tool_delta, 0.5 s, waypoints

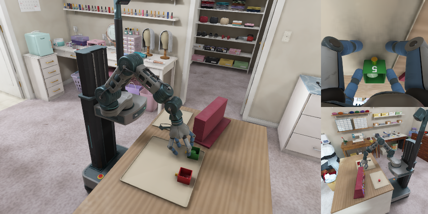R 156 708 793, 27 96 -10, 87 -20 45, 76, tips 0 -45 157, 43 0 157, 0 50 158, -50 0 158. Base. Camera 744, 2 50 87, 100 -5 0

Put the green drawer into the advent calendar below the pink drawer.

R498502492497497501486t500499500i504500501m500491500r509500500
